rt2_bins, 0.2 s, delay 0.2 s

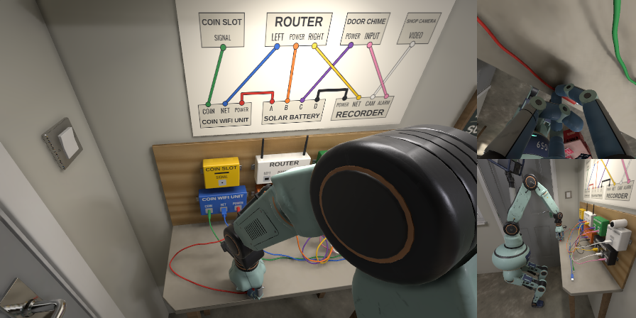R 361 131 776, 0 -5 -100, 9 -99 5, 12, tips 0 28 100, 6 3 145, -6 3 145. Base. Head -8 34. Camera 69 198 1428, 82 -11 -56, -13 -99 0

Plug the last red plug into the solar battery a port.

0 128 128 138 128 128 129 218 128 128 128 128 128 128 128 128 128 128 128 128 128 128
